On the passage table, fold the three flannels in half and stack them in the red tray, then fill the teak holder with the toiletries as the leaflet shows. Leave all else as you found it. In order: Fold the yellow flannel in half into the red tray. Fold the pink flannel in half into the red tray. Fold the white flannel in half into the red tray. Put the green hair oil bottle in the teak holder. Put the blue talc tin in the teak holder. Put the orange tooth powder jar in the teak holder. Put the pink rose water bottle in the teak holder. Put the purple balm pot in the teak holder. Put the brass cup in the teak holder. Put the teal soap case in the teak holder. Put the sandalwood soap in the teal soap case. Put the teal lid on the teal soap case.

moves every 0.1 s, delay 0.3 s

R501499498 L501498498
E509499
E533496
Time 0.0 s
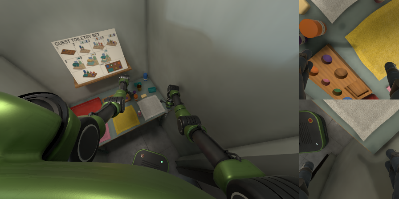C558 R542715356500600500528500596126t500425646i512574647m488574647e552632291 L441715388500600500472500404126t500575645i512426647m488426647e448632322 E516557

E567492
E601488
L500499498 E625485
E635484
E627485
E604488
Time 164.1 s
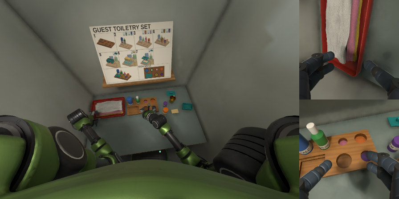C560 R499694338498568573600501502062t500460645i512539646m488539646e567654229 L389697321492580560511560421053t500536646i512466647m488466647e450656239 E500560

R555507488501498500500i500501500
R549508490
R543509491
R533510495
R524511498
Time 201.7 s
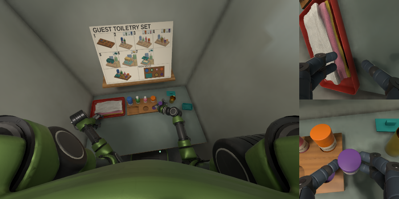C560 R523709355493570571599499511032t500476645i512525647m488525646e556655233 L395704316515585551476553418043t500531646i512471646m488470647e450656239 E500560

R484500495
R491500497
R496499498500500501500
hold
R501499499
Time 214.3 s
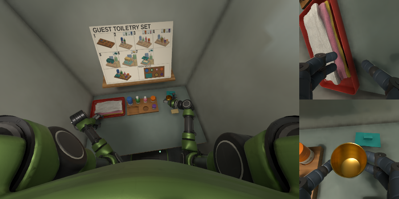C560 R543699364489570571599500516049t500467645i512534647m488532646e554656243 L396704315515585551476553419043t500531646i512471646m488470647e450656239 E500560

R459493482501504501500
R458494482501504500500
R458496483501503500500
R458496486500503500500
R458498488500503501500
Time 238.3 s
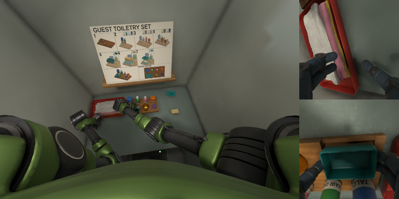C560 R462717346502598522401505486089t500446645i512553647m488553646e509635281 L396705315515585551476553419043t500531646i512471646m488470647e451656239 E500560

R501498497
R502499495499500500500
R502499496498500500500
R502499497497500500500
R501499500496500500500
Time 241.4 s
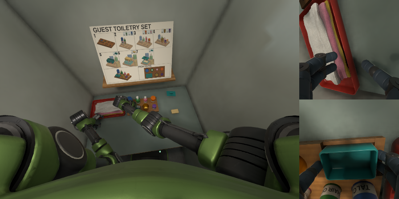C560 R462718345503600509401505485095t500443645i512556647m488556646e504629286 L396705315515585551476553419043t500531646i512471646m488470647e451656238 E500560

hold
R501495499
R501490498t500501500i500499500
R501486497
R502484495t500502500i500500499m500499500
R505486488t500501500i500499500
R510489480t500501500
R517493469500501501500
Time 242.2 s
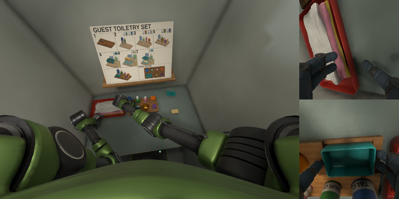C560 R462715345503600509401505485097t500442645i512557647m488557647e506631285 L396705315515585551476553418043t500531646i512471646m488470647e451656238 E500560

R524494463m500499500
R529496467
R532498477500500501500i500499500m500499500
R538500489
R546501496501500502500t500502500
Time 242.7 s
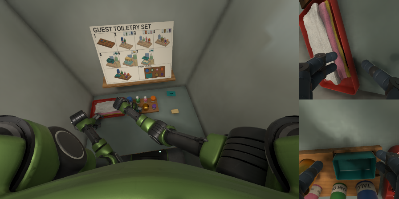C560 R467711336502600509401504486095t500443645i512556647m488556647e515641276 L396705315515585551476553418043t500531646i512471646m488470647e451656238 E500560

R553501500t500501500m500499500
R559501501501500502500t500502500
R561500502t500501500i500499500m500499500
R561500503501500501500m500499500
R558500505i500499500
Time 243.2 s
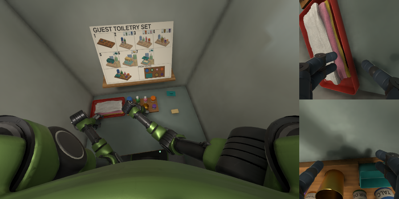C560 R484711330500600510401501486094t500444645i512555647m488555646e531651265 L396705315515585551476553419043t500531646i512471646m488470647e451656238 E500560

R556500506i500499500m500499500
R556500507
R557500508
R559499510
R560499511t500501500i500499500m500499500
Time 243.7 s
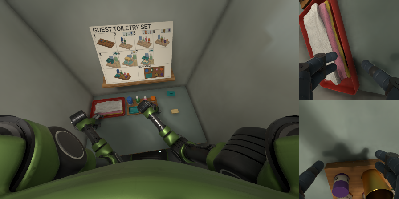C560 R509711333498599510401500486092t500445645i512554647m488554646e546655256 L396705315515585551476553419043t500531646i512471646m488470647e450656239 E500560

R561499511
R559499510t500502500
R556499510t500501500i500499500m500499500
R552499510
R546499509i500499500
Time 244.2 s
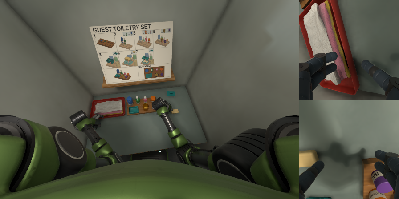C560 R534711337498599510401499486091t500446645i512554647m488554646e552656250 L396705315515585551476553419043t500531646i512471646m488470647e450656239 E500560

R539499507
R528499505
R519499503
R510499501
R505499500500500500500
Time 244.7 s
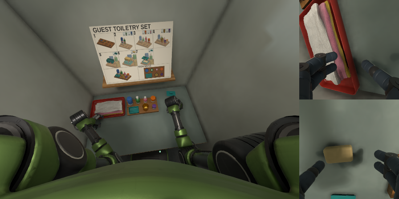C560 R556710341498599510401500486089t500446645i512553646m488553646e554656248 L395704315515585551476553419043t500531646i512471646m488470647e450656239 E500560

hold
hold
hold
R500502499t500501500i500499500m500498500
R499505500t500502500m500499500
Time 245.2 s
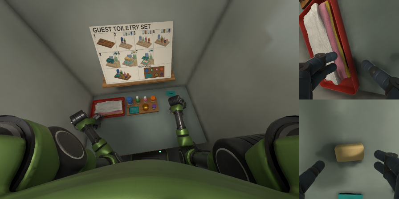C560 R561710342498599510401500486089t500446645i512553646m488553646e554656248 L396705315515585551476553419043t500531646i512471646m488470647e450656239 E500560

R499509500i500498500m500498500
R499512501i500499500
R500515501i500498500m500498500
R500517501t500502500i500499500
R500517501t500501500i500498500
R500516501t500502500m500499500
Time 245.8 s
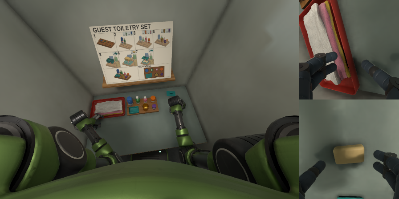C560 R561714343498599510401500486086t500448645i512552646m488551646e554656249 L396705315515585551476553419043t500531646i512471646m488470647e450656239 E500560

R499512501m500499500
R500508500i500499500
R500504500
hold
hold
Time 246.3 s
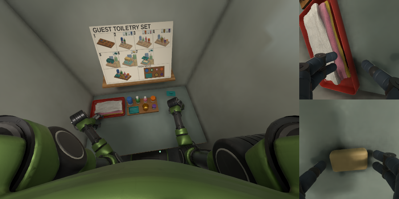C560 R561720344498599510401500486083t500450645i512550646m488550646e554656250 L395704315515585551476553419043t500531646i512471646m488470647e450656239 E500560

hold
Rt500506500i500494500m500494500
hold
Rt500506500i500495500m500494500
Rt500506500i500495500m500494500
Rt500506500i500495500m500494500
Rt500500501i500495500m500495500
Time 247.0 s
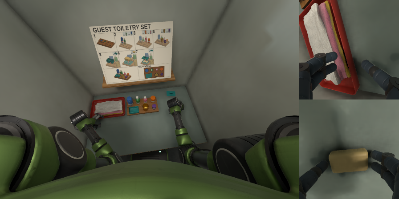C560 R561721344498599510401500486077t500453645i512547646m488547646e554656250 L396704315515585551476553419043t500531646i512471646m488470647e450656239 E500560

Rt500502500i500499500m500499500
Rt500506500i500497500m500496500
Rt500511499i500495500m500494500
Ri500494500m500493500
Rt500510499i500492500m500492500
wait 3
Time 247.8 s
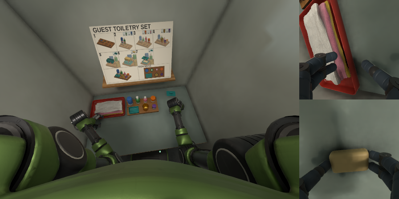C560 R561721344498599510401500486065t500459645i512542647m488542647e554656250 L396705315515585551476553419043t500531646i512471646m488470647e450656239 E500560

R500499499
R500498499
R500497499
R500495499
R500494499
R500494499
hold
R500496500
hold
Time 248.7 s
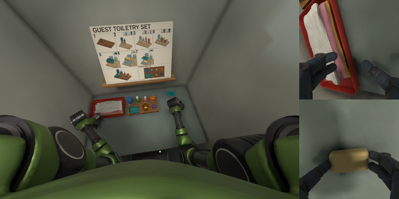C560 R561720344498599510401500486065t500459645i512542647m488542647e554656250 L395704315515585551476553419043t500531646i512471646m488470647e450656239 E500560

hold
R501499499
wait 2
R496498498
R491495496
R483492494
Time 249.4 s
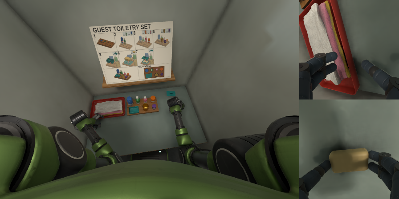C560 R561719344498599510401500486065t500459645i512542647m488542647e554656250 L396705315515585551476553418043t500531646i512471646m488470647e450656239 E500560

R476489492
R469488491
R466487491
R464489490
R464491491
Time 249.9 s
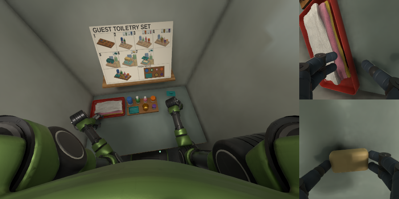C560 R556717342498599510401500486065t500459645i512542647m488542647e554656249 L395704315515585551476553418043t500531646i512471646m488470647e450656238 E500560

R464494492
R463495492
R461496492
R458497492
R457497492
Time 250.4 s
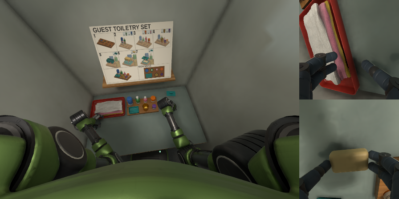C560 R540712339499599511401500486065t500459645i512542647m488542647e553656249 L396705315515585551476553418043t500531646i512471646m488470647e450656239 E500560

R456497492
R455497492500500501500
R455498492
R455497492
R456498492
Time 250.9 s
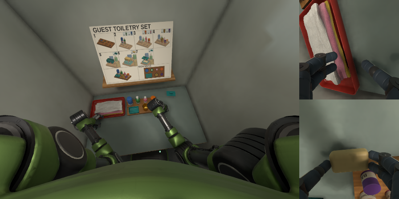C560 R522711336499599511401500486065t500459645i512542647m488542647e550656253 L396705315515585551476553418043t500531646i512471646m488470647e450656239 E500560

R456497493
R457497493
R456496494
R455496496
R454496498
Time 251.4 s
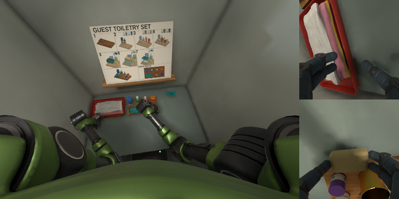C560 R503711333498599511401500486065t500459645i512542647m488542647e542654259 L396705315515585551476553418043t500531646i512471646m488470647e450656239 E500560

R455496499
R457496501
R461496502
R467497505
R473498509
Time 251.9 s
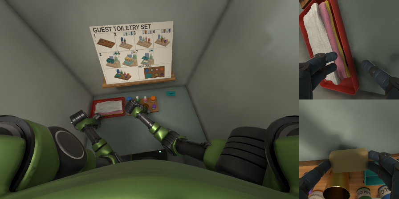C560 R485709331498599511401500486065t500459645i512542647m488542647e531650266 L396705315515585551476553418043t500531646i512471646m488470647e450656239 E500560

R477499518
R479499526
R483499529
R487499527
R493501519
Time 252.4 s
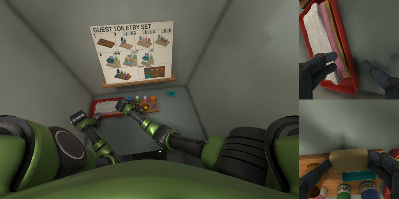C560 R468709335498599510401500486065t500459645i512542647m488542647e519644273 L396705315515585551476553418043t500531646i512471646m488470647e451656238 E500560

R497503510
R500506503
R500508501
R501508501
R501506500
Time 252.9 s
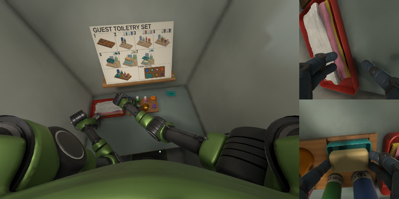C560 R463709345498599510401500486065t500459645i512542647m488542647e511636282 L396705315515585551476553418043t500531646i512471646m488470647e451656238 E500560

R501503500
hold
hold
hold
Rt500507499i500494499m500494499
